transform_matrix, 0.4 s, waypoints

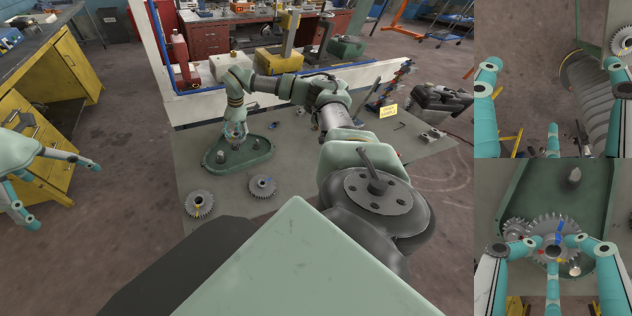R 515 -422 101, 0 0 -100, -62 79 0, 34, tips 0 -24 145, 22 12 146, -22 13 146. L 495 120 280, 0 0 -100, 0 -100 0, 142, tips 0 82 147, 71 -41 147, -71 -41 147. Base. Head -41 50. Camera 86 -54 609, 48 -42 -77, -66 -75 0
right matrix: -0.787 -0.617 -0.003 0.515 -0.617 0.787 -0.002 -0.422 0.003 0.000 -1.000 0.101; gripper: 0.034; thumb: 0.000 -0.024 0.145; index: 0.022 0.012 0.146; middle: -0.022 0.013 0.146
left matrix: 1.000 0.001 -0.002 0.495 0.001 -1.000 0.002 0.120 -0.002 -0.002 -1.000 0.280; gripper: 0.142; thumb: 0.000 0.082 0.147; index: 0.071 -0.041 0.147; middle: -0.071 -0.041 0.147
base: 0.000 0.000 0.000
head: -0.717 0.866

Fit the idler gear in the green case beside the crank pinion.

right matrix: -0.787 -0.617 -0.002 0.515 -0.617 0.787 -0.002 -0.421 0.003 0.000 -1.000 0.086; gripper: 0.020; thumb: 0.000 -0.004 0.136; index: -0.005 -0.003 0.129; middle: 0.006 -0.003 0.129
left matrix: 1.000 0.001 -0.003 0.494 0.001 -1.000 0.001 0.121 -0.003 -0.001 -1.000 0.280
